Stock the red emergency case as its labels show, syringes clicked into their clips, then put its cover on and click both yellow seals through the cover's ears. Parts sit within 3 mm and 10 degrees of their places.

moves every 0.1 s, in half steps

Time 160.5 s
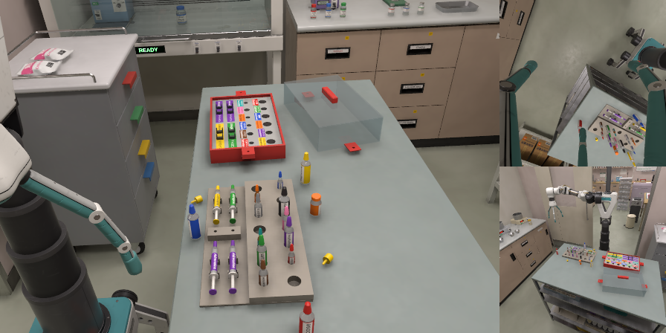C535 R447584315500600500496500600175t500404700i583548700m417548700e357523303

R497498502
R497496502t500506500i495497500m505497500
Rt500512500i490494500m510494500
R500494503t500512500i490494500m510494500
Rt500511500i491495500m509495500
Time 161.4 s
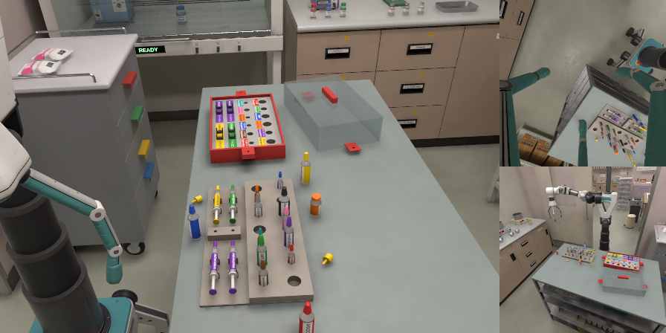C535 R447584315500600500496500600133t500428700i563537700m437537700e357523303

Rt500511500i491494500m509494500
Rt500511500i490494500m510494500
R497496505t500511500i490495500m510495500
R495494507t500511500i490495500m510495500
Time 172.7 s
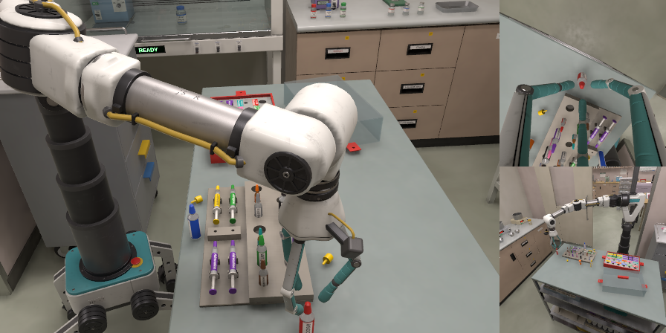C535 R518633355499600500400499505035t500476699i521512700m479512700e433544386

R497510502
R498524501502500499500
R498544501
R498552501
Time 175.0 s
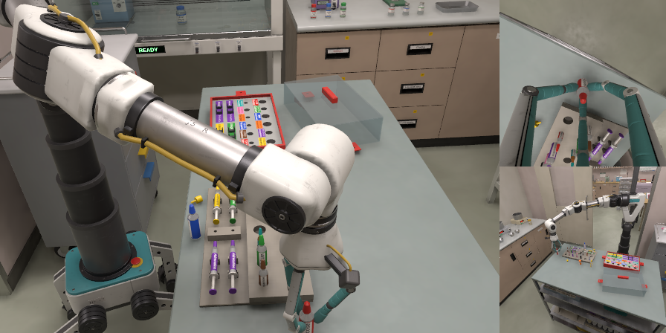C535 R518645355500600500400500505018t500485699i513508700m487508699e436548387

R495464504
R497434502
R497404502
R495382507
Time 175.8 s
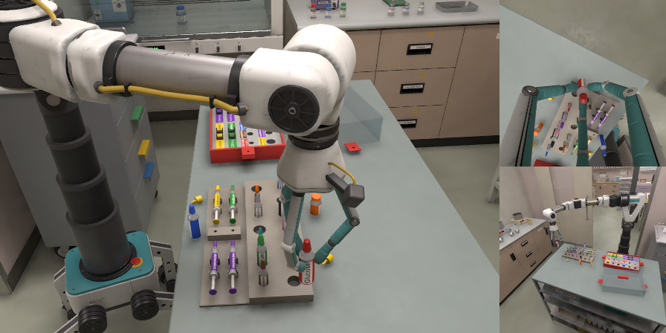C535 R518618360500600500400500505018t500485699i513508700m487508699e430541384

R488480631i485490494
R489492638
R487496640
R489496638
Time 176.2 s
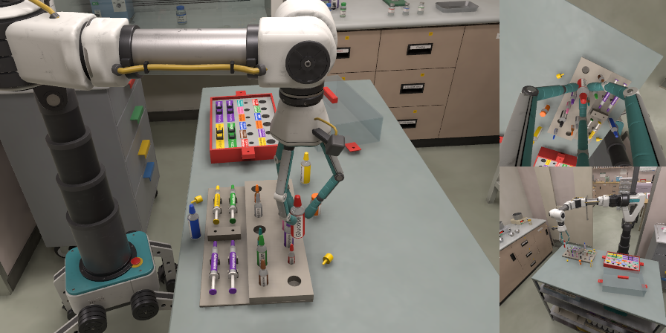C535 R516616386500600500400500505018t500485699i513508700m487508699e426540382

R489496638
R489498638
R488498637
R488498637
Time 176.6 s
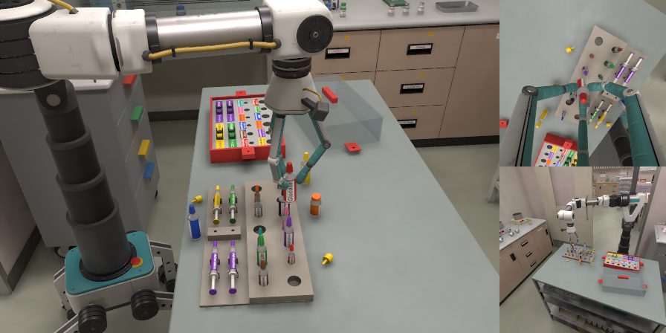C535 R515616406500600500400500505018t500485699i513508700m487508699e428541383

R488496637
R488496637
R488496637
R491498637
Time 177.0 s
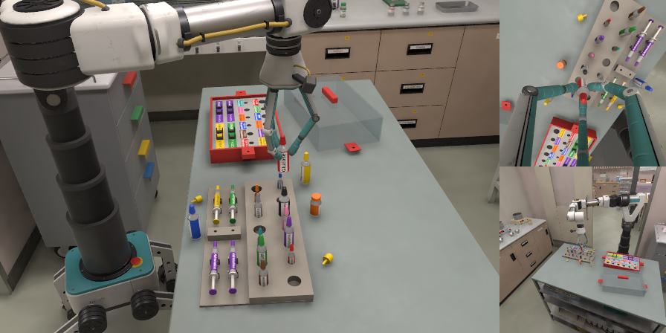C535 R514616433500600500400500505018t500485699i513508700m487508699e436543387

R491498637
R491498637
R488496637
R488496637e569482553
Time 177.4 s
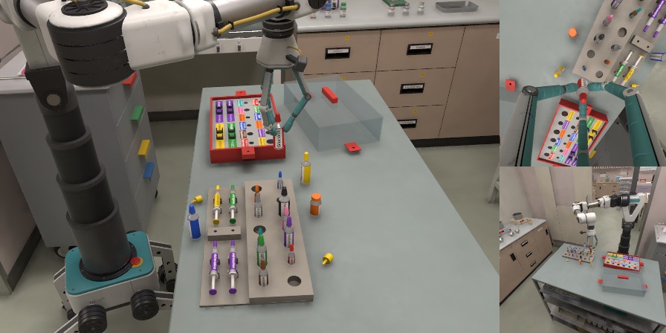C535 R513616456500600500400500505018t500485699i513508700m487508699e447546394

R488496637e568472558
R489494638
R487496640
R488498637
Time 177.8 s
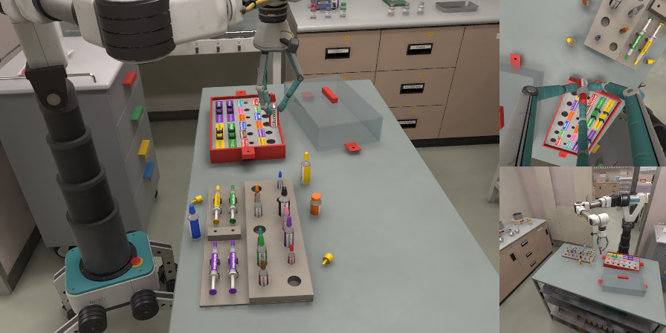C535 R511616480500600500400500505018t500485699i513508700m487508699e459542405

R489498635
R488496637
R488498637
R488498637t500510497i485489493m515490494
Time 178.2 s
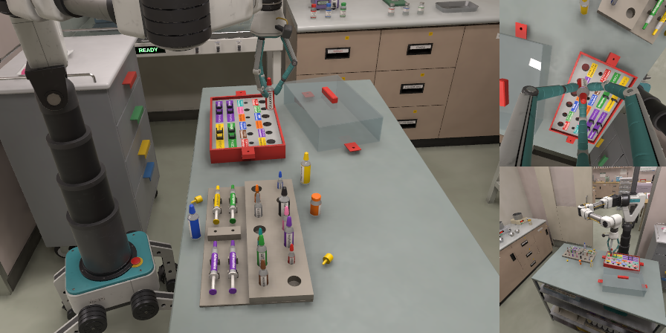C535 R510616503500600500400500505018t500485699i513508700m487508699e471544421

R488498637
R488496637e547502608
R488496637e541500610
R489496635e535496612
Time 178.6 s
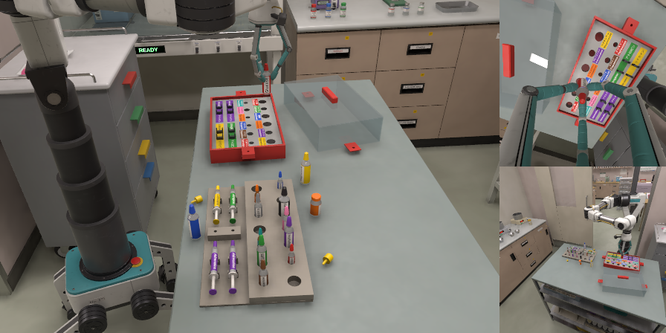C535 R509616527499600500400499505018t500484699i513507699m487507699e480544440

R489498635
R490506633
R489520625
R491546601
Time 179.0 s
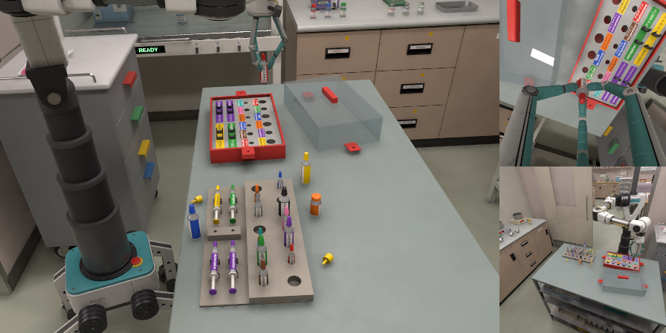C535 R507618549499600500400499505018t500484699i513507699m487507699e484545461

R492574565
R493588531
R495584509
R497562502
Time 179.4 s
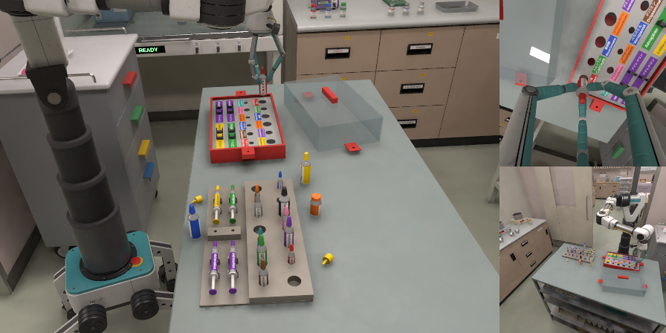C535 R507631555500600500400500505018t500484699i513507699m487507699e484551469

R497532502t500511497i485491494
hold
hold
R497498500500500500500
hold
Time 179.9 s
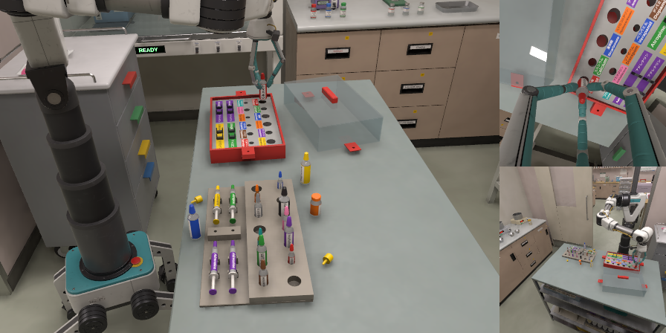C535 R507635555500600500400500505018t500484699i513507699m487507699e484554469

R496500498
R493506498
R492512496
R493516498
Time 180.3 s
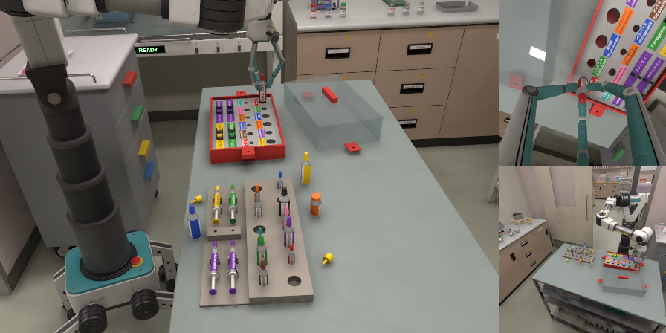C535 R507636554500600500400500505018t500484699i513507699m487507699e484554469

R494520499
R496524501
R496522501
R498514501
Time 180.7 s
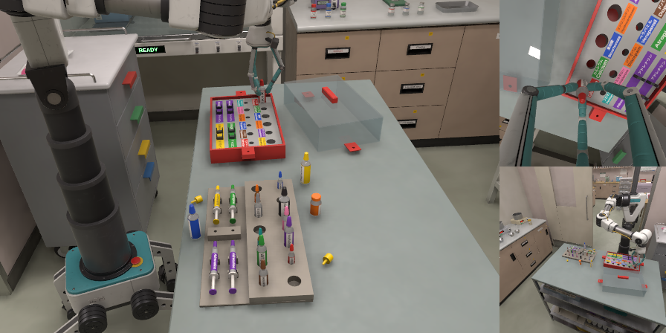C535 R506640554499600500400499505018t500484699i513507699m487507699e483556469

hold
hold
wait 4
R497498500
hold
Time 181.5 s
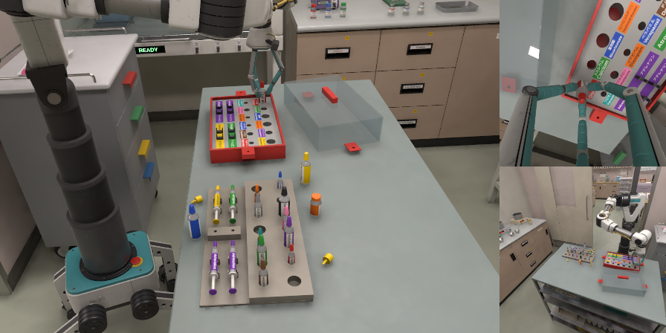C535 R506641554500600500400500505018t500484699i513507699m487507699e483557469

hold
Rt500506498i493495497m508495497
R498496501t500499500i500500501m501500500
R498494501i501500500m499500500
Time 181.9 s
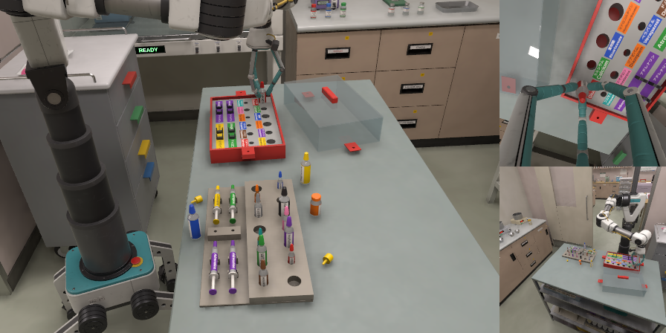C535 R506641554500600500400500505020t500483699i514508700m486507700e483557469

R498490501t500499500i501501500m498501500
R498470501t500498500i501501499m498501500
R499446498t500497500i502501500m498501500
R500418484t500494500i505503500m495503500
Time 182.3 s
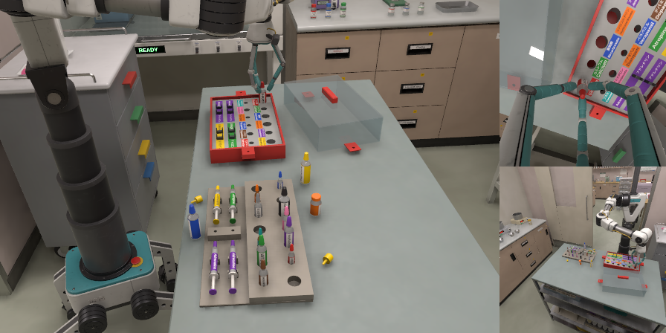C535 R507638554500600500400500505024t500480699i515509699m484508700e484555468

R504406463t500496500i505503500m495503500
R516426429
R524456397
R528484377
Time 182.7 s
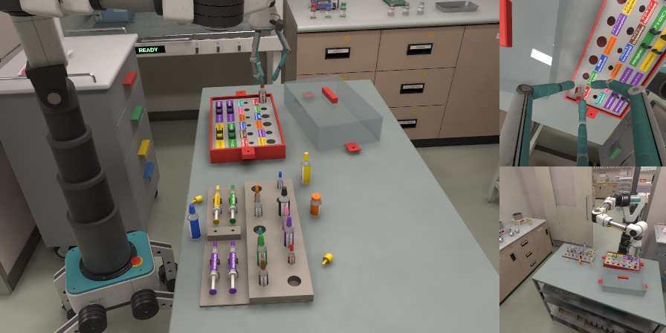C535 R510625541500600501400500505034t500476699i520512699m479511700e484549458

R530494370
R529498368
R530498370
R530498370e464488399
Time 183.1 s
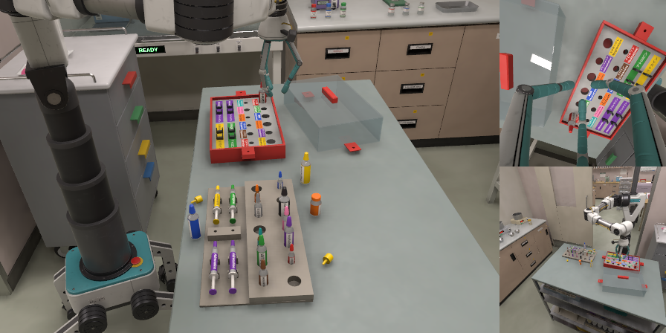C535 R515625521500600501400500505035t500476699i520512699m479511700e479548439

R530498370e460488404
R530498370
R528498371
R528498371
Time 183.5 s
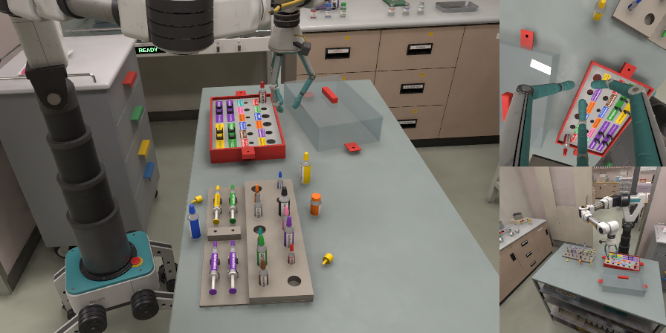C535 R521625495500600501400500505035t500476699i520512699m479511700e472546423

R530498370
R530496370
R530498370
R528504374
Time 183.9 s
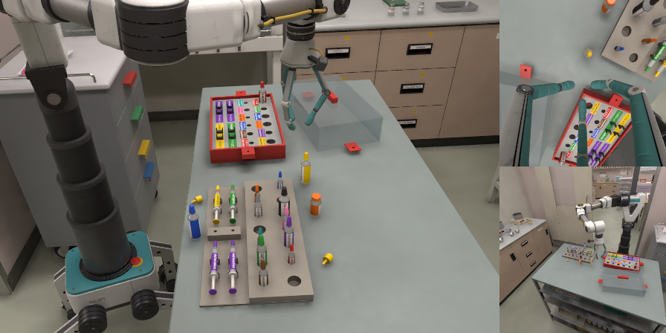C535 R526625473499600501400499505035t500476699i520512699m479511700e464546411

R525516386
R515534422
R506548459
R500538490
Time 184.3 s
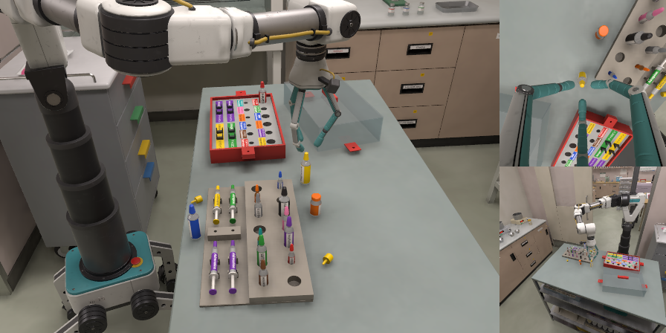C535 R529631459499600501400499505035t500476699i520512699m479511700e459547405

hold
hold
hold
R497498502
hold
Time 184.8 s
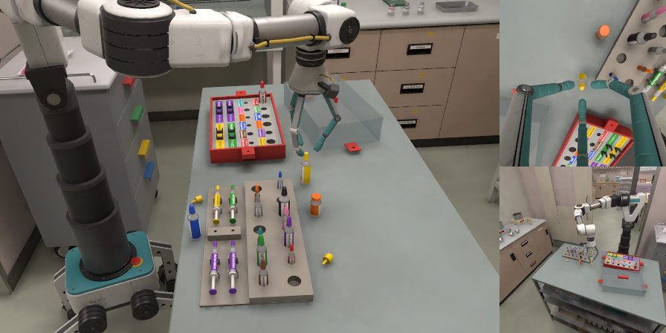C535 R529633459500600500400500505035t500476699i520512699m479511700e459548405

R497506502
R497518502
R498536504
R498550504
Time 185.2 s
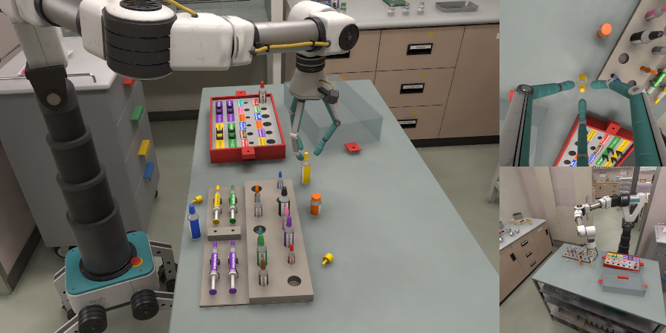C535 R529637460499600500400499505035t500476699i520512699m479511700e459549406

R498554504499500498500e507512509
R497548502
R496534501
hold
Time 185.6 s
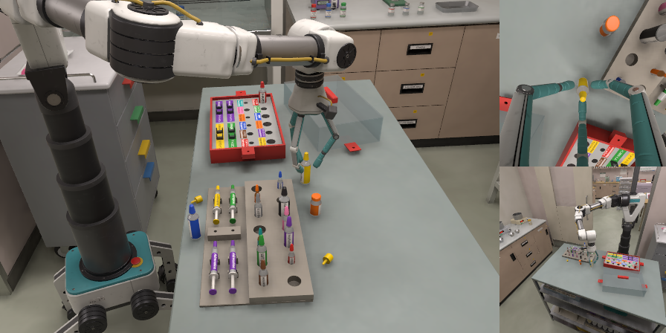C535 R529645460500600500400500505035t500476699i520512699m479511700e460551407

R496506501500500500500
hold
hold
R498496501
Rt500505500i496498500m505498500
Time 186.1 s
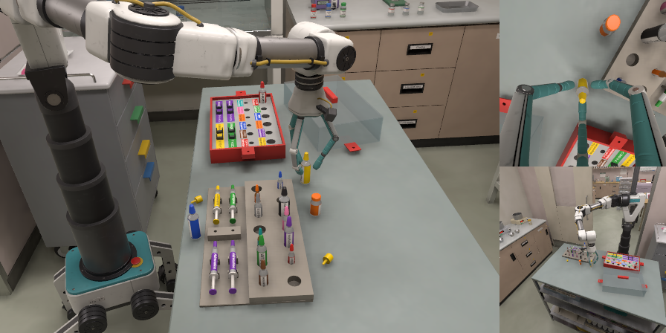C535 R529646460500600500400500505034t500477699i520512699m479511700e460551407

hold
Rt500505500i496498500m505498500
Rt500505500i496497500m505497500
Ri496497500m505497500
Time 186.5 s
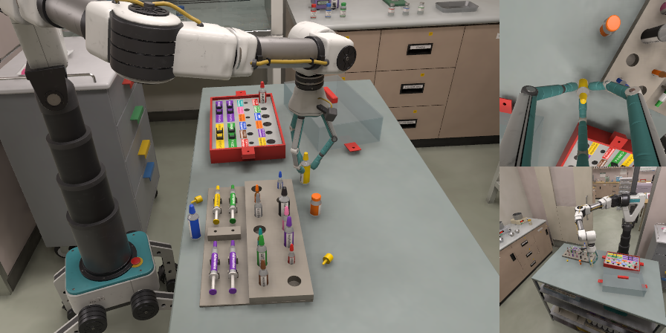C535 R529646460500600500400500505021t500483699i515509699m486508700e460551407

Rt500505500i496497500m505497500
Rt500503499i496498499m504497498
Rt500507497i490495496m510494495
Rt500512495i484491493m516491493
hold
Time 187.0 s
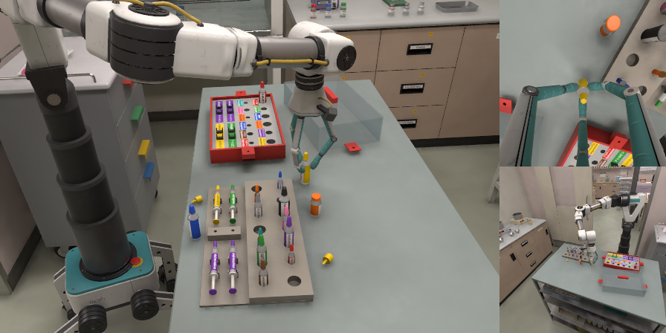C535 R529646460500600500400500505018t500485699i514508699m487508699e460551407

R497488502
R497470502
R497444502
R495418504
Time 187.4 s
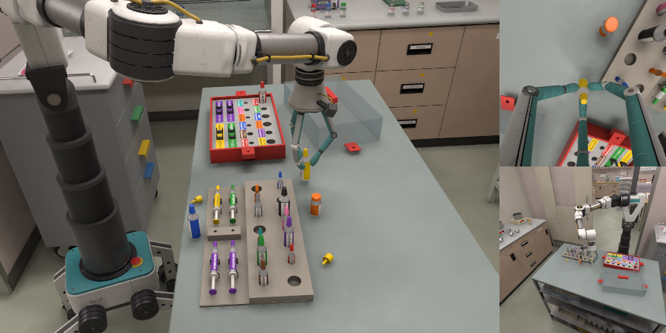C535 R529642460500600500400500505018t500485699i514508699m487508699e460550407

R486412521
R469426552
R455452581
R445474599
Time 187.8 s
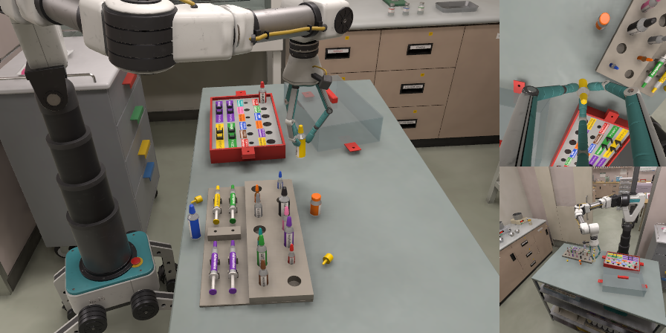C535 R526630467500600500400500505018t500485699i514508699m487508699e460547407

R440488605
R439494607
R439502604501500502500
R442510598e528506539
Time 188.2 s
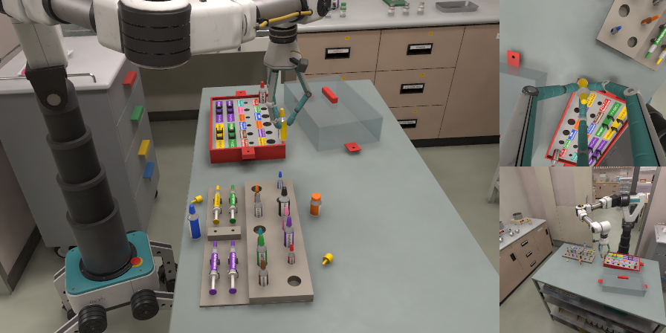C535 R516628485500600500400500505018t500485699i514508699m487508699e465548413

R454522577
R471534548
R485536520
R495524504
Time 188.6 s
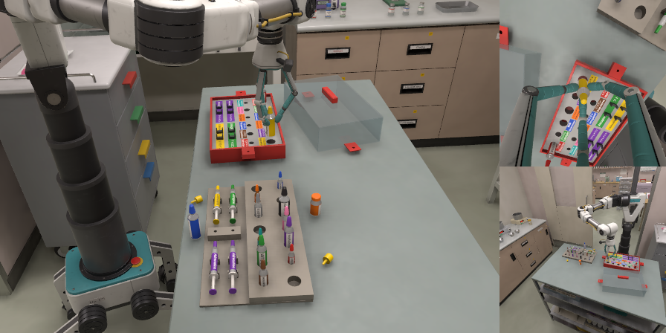C535 R510634495500600500400500505018t500485699i514508699m487508699e468549418

hold
hold
hold
R498502501500500503500
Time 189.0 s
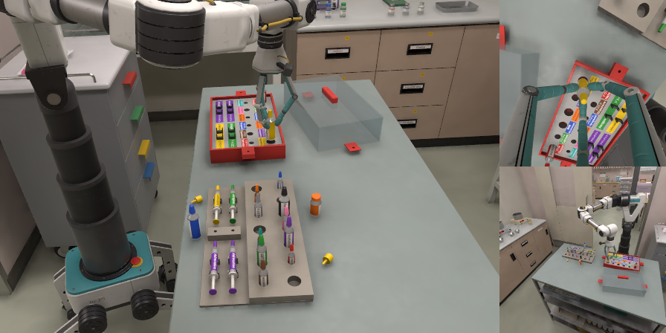C535 R510635495499600500400499505018t500485699i514508699m487508699e468550418

R498508501498500504500
R498514501
R498518501
R498524501
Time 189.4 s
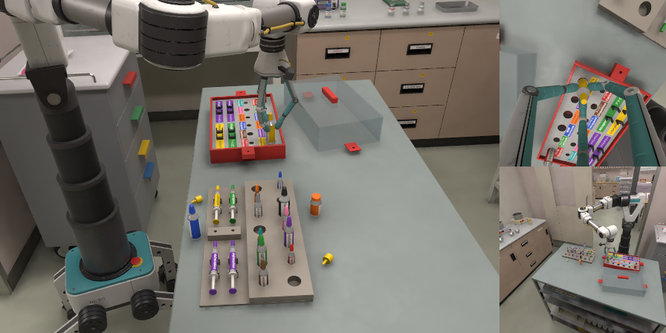C535 R511638495497600499400497505018t500485699i514508699m487508699e469551419

R497526500
R497520500
hold
hold
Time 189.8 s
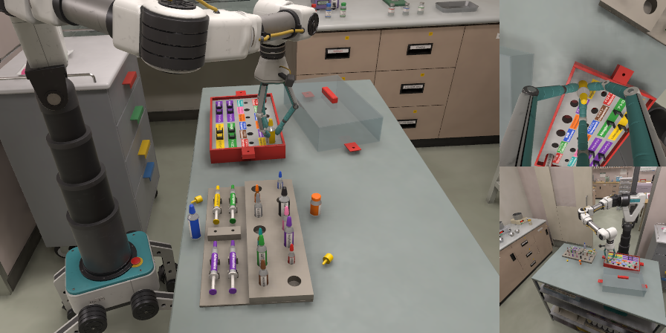C535 R511642494497600499400497505018t500485699i514508699m487508699e469553419

R497498502
hold
Rt500508498i488494496m512493496
Rt500503500i496498499m504498499
R498494501t500499500i501500500m499500500
Rt500499500i501501500m499501500
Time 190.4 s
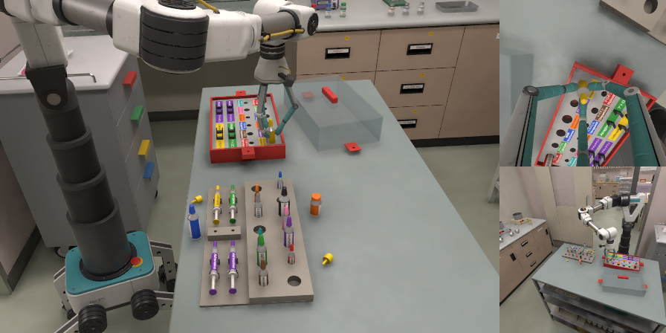C535 R511642495497600499400498505019t500485699i514509699m486508700e469553419

R498490501t500498500i502501500m499501500
R497470502t500498500m498501500
R497444500t500496500i503502500m497502500
R497416487m496502500
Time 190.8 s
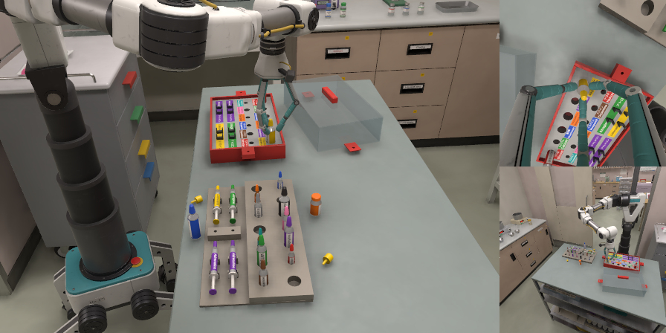C535 R511638495498600499400498505026t500481699i517510700m484510700e469551419

R498406466500498500500t500497500
R500424429500496500500i501500500
R501456395500494500500
R503482374500494500500
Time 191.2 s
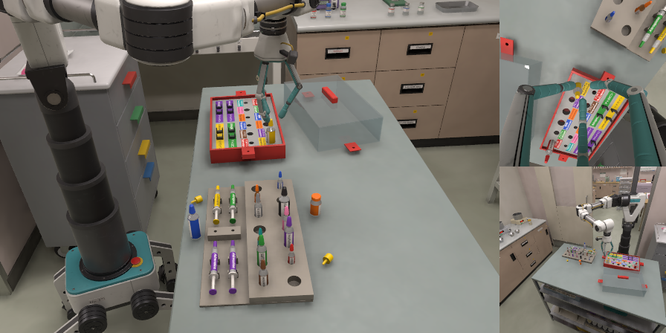C535 R511625485498600500400498503031t500478699i519511700m481511700e463546411

R504494365500494500500
R504498365500494500500
R505498367499494498500t500499501
R505496367499494498500
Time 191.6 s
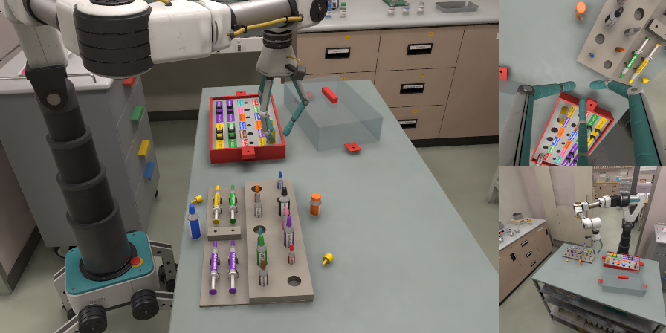C535 R512625461498600500400498500031t500478699i519511700m481511700e451545398

R505496367499494498500t500499500
R504498365500494500500
R502498366500492500500
R504498365
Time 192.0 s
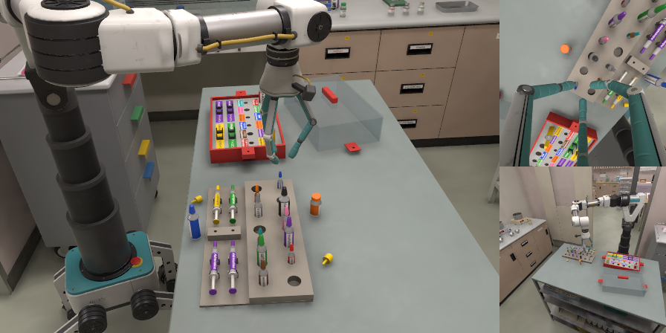C535 R513625438498600500400498496032t500477699i519511700m481511700e440544389

R505496367499494498500
R505496367499494498500
R503496368499492498500
R503498368499492498500
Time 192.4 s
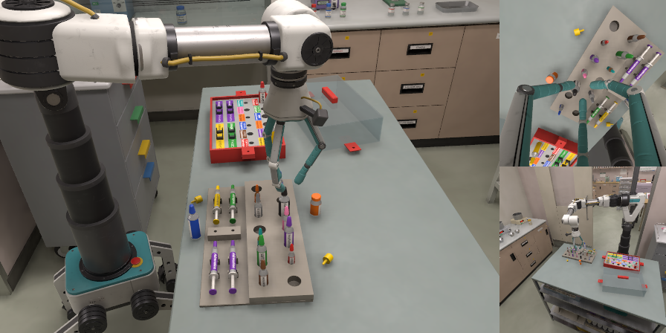C535 R514624414499600500400499492032t500477699i519511700m481511700e431542384

R503502371499494498500
R502526389499496498500
R502550415499496498500
R499568450
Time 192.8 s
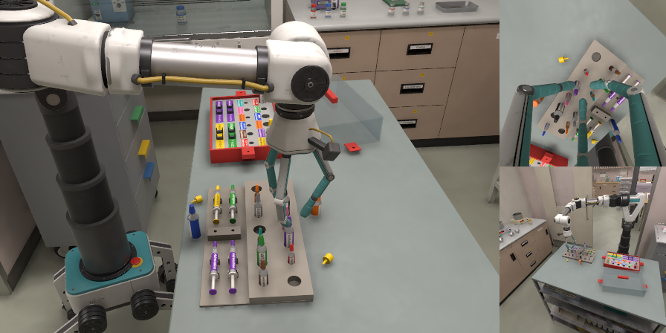C535 R515629394499600500401499489032t500477699i519511700m481511700e428542383

R498564478
R498544497
hold
hold
